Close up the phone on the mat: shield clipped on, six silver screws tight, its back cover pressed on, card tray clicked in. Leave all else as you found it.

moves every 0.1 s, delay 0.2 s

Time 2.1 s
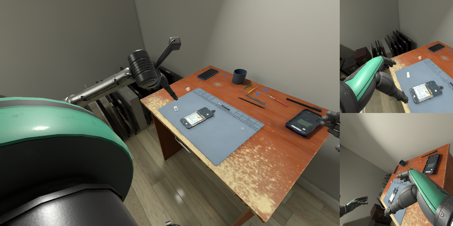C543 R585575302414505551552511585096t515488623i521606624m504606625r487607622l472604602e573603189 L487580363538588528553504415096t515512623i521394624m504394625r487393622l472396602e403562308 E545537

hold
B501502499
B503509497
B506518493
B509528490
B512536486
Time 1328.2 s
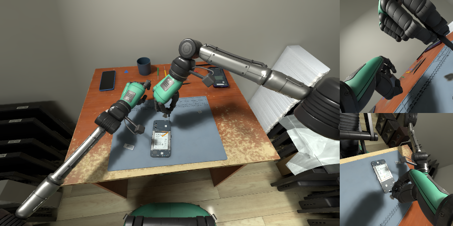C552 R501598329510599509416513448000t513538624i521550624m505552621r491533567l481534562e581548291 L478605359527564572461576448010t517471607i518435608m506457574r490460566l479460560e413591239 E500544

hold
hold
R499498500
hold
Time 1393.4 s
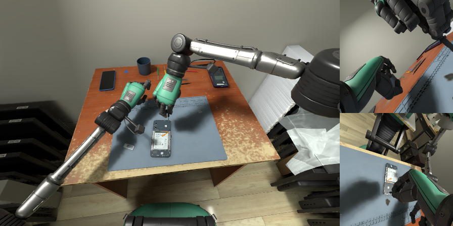C552 R502599329497599510452507413000t513538625i521548622m504553622r491533567l481534562e575537296 L478605358527564572461576448010t517471607i518435608m506457574r490460566l479460560e413591239 E500544

R499500500499515500500
R499500500499513500500
R499500499500510500500
R499500499500506500500
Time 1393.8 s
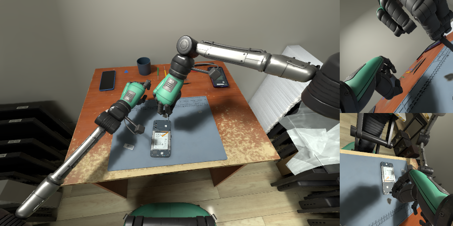C552 R502599329499600510435507424000t513538625i521548622m504553622r491533567l481534562e579537294 L478605359527564572461576448010t517471607i518435608m506457574r490460566l479460560e413591239 E500544

hold
hold
hold
R501500500500504500500e504496499
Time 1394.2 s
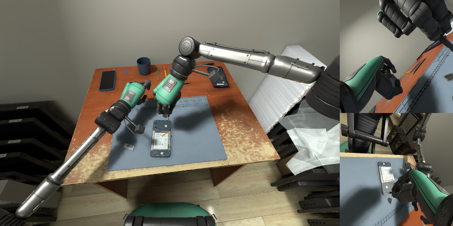C552 R501599328500600510431507428000t513538625i521548622m504553622r491533567l481534562e580537294 L478605359527564572461576448010t517471607i518435608m506457574r490460566l479460560e413591239 E500544

R501500500500508500500
R500500499500513500500
R499500499500515500500
R499500500500517500500
R499500500500517500500
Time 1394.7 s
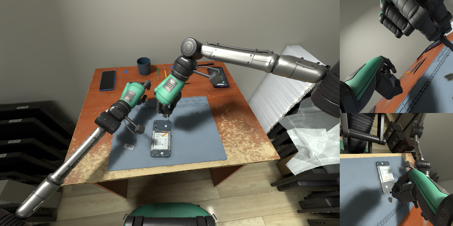C552 R501599328501600510422507437000t513538625i521548622m504553622r491533567l481534562e584536293 L478605359527564572461576448010t517471607i518435608m506457574r490460566l479460560e413591239 E500544

R499500499500517500500
R499500499500517500500e510494496
R499500500500518500500
R498500500500518500500
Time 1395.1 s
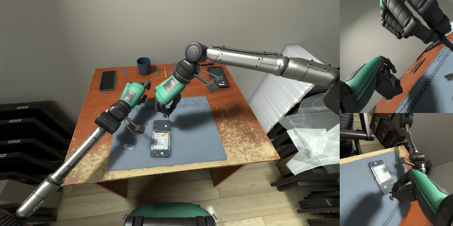C552 R501599328504600509409507460000t513538625i521548622m504553622r491533567l481534562e588535291 L478605359527564572461576448010t517471607i518435608m506457574r490460566l479460560e413591239 E500544

R499501500500517500500
R499500500500517500500
R499500500500517500500
R499500500500517500500
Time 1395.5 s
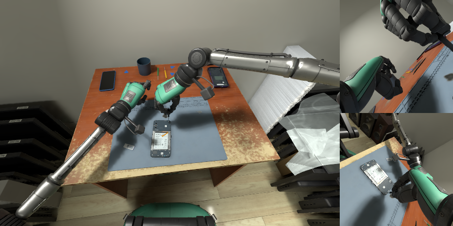C552 R501599328506600508402507484000t513538625i521548622m504553622r491533567l481534562e591533290 L478605359527564572461576448010t517471607i518435608m506457574r490460566l479460560e413591239 E500544

R499500500500514500500e503491499
R499500501500511500500
R499500500500507500500
hold
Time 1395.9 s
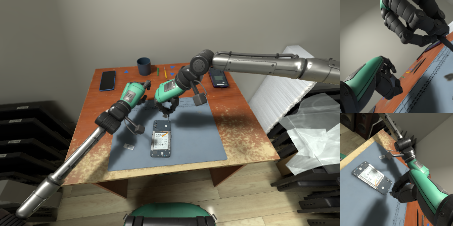C552 R500599328507600507400507502000t513538625i521548622m504553622r491533567l481534562e593530289 L478605359527564572461576448010t517471607i518435608m506457574r490460566l479460560e413591239 E500544

hold
hold
R500500501500504500500
R500500501500508500500
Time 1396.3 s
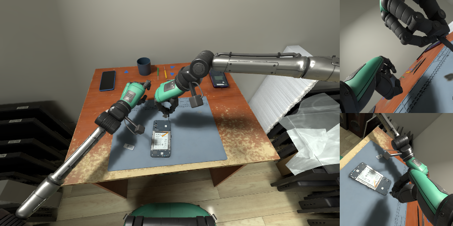C552 R500599328507600506400507506000t513538625i521548622m504553622r491533567l481534562e593530289 L478605359527564572461576448010t517471607i518435608m506457574r490460566l479460560e413591239 E500544

R499500501500513500500
R499500501500515500500
R499500500500517500500
R499500501500517500500
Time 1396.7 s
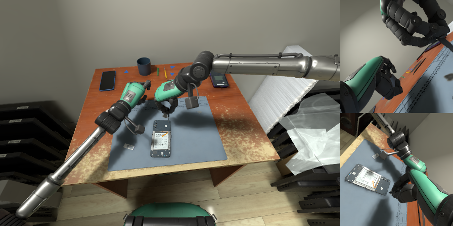C552 R500599328508600505403507525000t513538625i521548622m504553622r491533567l481534562e593528289 L478605359527564572461576448010t517471607i518435608m506457574r490460566l479460560e413591239 E500544

R499500501500517500500
R499500501500517499500e497494502
R499500500500518499500
R499501501500518500500
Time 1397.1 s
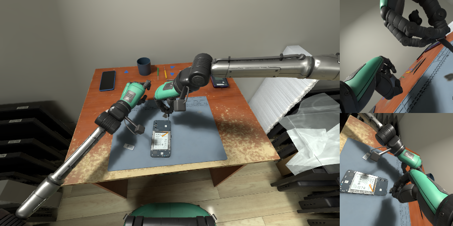C552 R500599329510599503411507544000t513538625i521548622m504553622r491533567l481534562e593526289 L478605359527564572461576448010t517471607i518435608m506457574r490460566l479460560e413591239 E500544

R500500501500518500500
R500500501500517500500
R499500500500517500500
R499500500500517500500e494500503
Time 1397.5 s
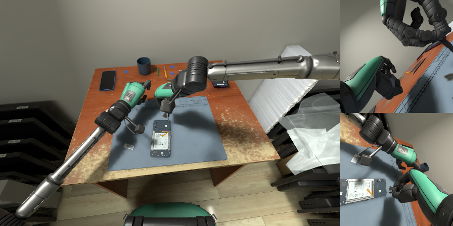C552 R500599329510599500424508565000t513538625i521548622m504553622r491533567l481534562e592526290 L478605359527564572461576448010t517471607i518435608m506457574r490460566l479460560e413591239 E500544

R500501501500515500500
R500500501500511500500
R500501500500506500500
hold
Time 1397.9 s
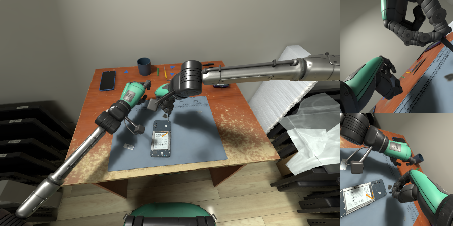C552 R499599329510599498439507579000t513538625i521548622m504553622r491533567l481534562e590527291 L478605359527564572461576448010t517471607i518435608m506457574r490460566l479460560e413591239 E500544

hold
hold
R500500500499504500500
R500500500499509500500
R500500500500513500500
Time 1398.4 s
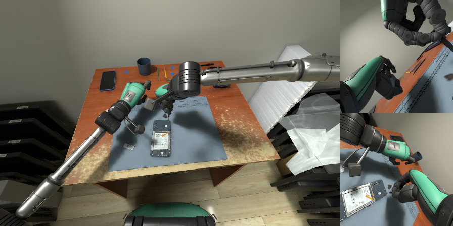C552 R499599329510599497443508582000t513538625i521548622m504553622r491533567l481534562e589527291 L478605359527564572461576448010t517471607i518435608m506457574r490460566l479460560e413591239 E500544

R499500501500515500500
R499500501500517500500
R500501501500518500500e488499505
R500501501500518499500
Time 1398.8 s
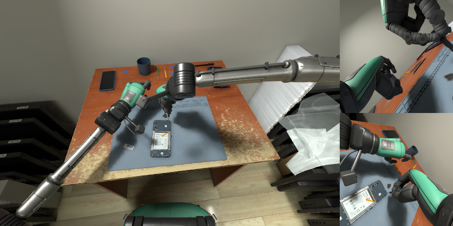C552 R499599330509599495463508592000t513538625i521548622m504553622r491533567l481534562e586528292 L478605359527564572461576448010t517471607i518435608m506457574r490460566l479460560e413591239 E500544

R500500501500517499500
R500500501500517500500
R501501501500517500500
R501501501500517500500
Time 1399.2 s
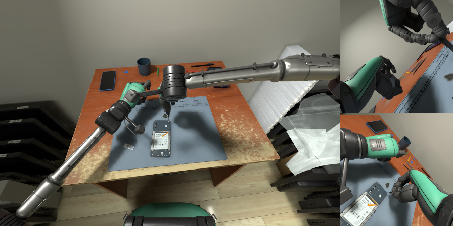C552 R499599330508599493486508599000t513538625i521548622m504553622r491533567l481534562e582528294 L478605359527564572461576448010t517471607i518435608m506457574r490460566l479460560e413591239 E500544

R500500501500517500500
R500500501499517500500
R500501501499517499500e486501504
R501501501500515499500
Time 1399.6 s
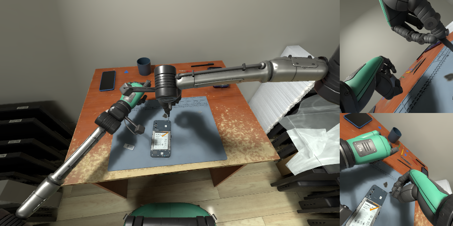C552 R499599331506599491507508599000t513538625i521548622m504553622r491533567l481534562e577530296 L478605359527564572461576448010t517471607i518435608m506457574r490460566l479460560e413591239 E500544

R500500500500511500500
R500501500500506500500
hold
hold
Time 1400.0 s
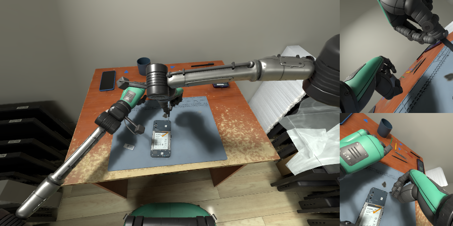C552 R499599331505599490523508597000t513538625i521548622m504553622r491533567l481534562e574530296 L478605359527564572461576448010t517471607i518435608m506457574r490460566l479460560e413591239 E500544

hold
R501500500500505500500
R501500501500510500500
R501501501500514500500
R500501501500517500500
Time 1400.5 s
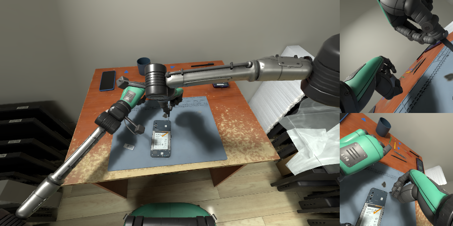C552 R500599331505599490528508596000t513538625i521548622m504553622r491533567l481534562e572531297 L478605359527564572461576448010t517471607i518435608m506457574r490460566l479460560e413591239 E500544

R501501501499519500500e486503503
R501501500499520500500
R501501501500520500500
R501500501500520500500
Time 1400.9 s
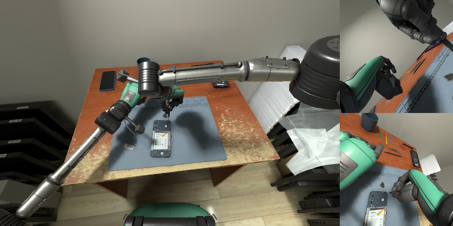C552 R500599331502599489550509586000t513538625i521548622m504553622r491533567l481534562e568532298 L478605359527564572461576448010t517471607i518435608m506457574r490460566l479460560e413591239 E500544

R501501500500520500500
R501501500500520499500
R501501500500520499500e487503500
R501501500499519500500e488498501
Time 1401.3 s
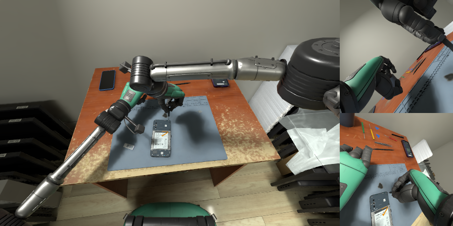C553 R500598331499599489574508567000t513538625i521548622m504553622r491533567l481534562e563535298 L478604358527564572461576448010t517471607i518435608m506457574r490460566l479460560e413591239 E500544

R502501500499519500500e489493501
R502501500500519500500e489491501
R501500501500517500500e489490501
R501501500500513500500
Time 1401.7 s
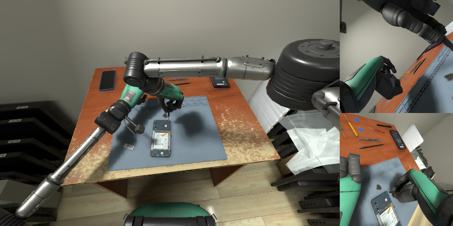C552 R501599332497599489588508548000t513538625i521548622m504553622r491533567l481534562e558533298 L478605358527564572461576448010t517471607i518435608m506457574r490460566l479460560e413591239 E500544

R501501500500508500500
R500500500500503500500
hold
hold
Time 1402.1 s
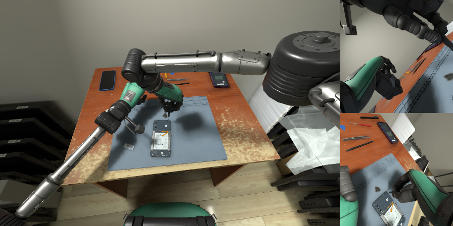C552 R501599332495599490594508533000t513538625i521548622m504553622r491533567l481534562e556532298 L478605358527564572461576448010t517471607i518435608m506457574r490460566l479460560e413591239 E500544

hold
R500499500500500500500
R501498500500501501500
R501498501500498501500
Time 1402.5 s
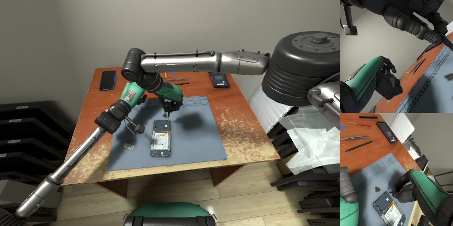C552 R501599332495599490594508533000t513538625i521548622m504553622r491533567l481534562e556532298 L478605358527564572461576448010t517471607i518435608m506457574r490460566l479460560e413591239 E500544

R500497500500492500500
R498498500501480500500
R497498500501469500500e513488500
R497499500501456500500
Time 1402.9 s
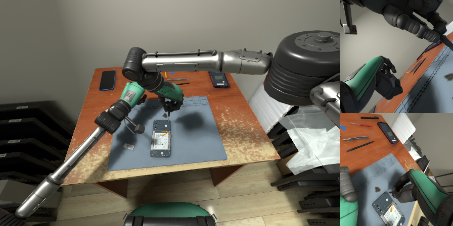C552 R501598332495599489592509539000t513538625i521548622m504554623r491533567l481534562e558531298 L478605358527564572461576448010t517471607i518435608m506457574r490460566l479460560e413591239 E500544

R497499499500447500500
R498500497500442501500e536485495
R498499496500441501500
R498499496501441501500e540488490
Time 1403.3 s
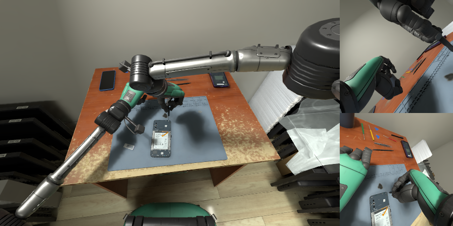C552 R500598332502599488551509586000t513538625i521548622m504554623r491533567l481534562e569525297 L478605358527564572461576448010t517471607i518435608m506457574r490460566l479460560e413591239 E500544

R498500496501441501500e540492488
R499499496501441501500e538493486
R501499496500442501500e533495486
R501499497500447501500e523493489
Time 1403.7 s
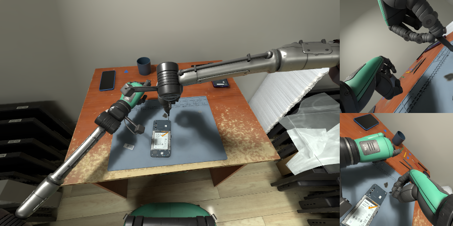C552 R499598330510599495462509592000t513538625i521548622m504554623r491533567l481534562e584521293 L478605358527564572461576448010t517471607i518435608m506457574r490460566l479460560e413591239 E500544

R501500497500453501500e513493493
R501499498500457501500
R502499499500459501500
R502500499500460501500
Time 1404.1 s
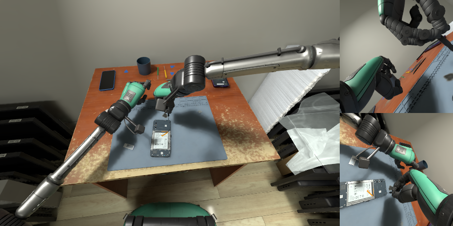C552 R499598328511599502412509547000t513538625i521548622m504554623r491533567l481534562e590518290 L478605359527564572461576448010t517471607i518435608m506457574r490460566l479460560e413591239 E500544

R503500499500458501500e503535500
R504500499500452500500e496546502
R505501499500447500500
R503500500500443501500
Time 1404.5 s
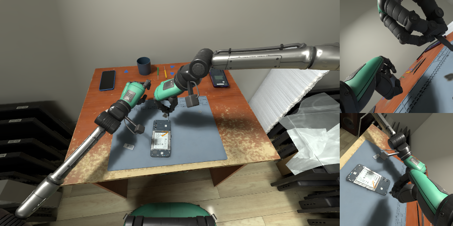C552 R501598328507599507401508490000t513538625i521548622m504554623r491533567l481534562e591530290 L478605358527564572461576448010t517471607i518435608m506457574r490460566l479460560e413591239 E500544

R503499501500441501500
R503500501501440500500e456504515
R503500502501442500500
R502500502501450500500
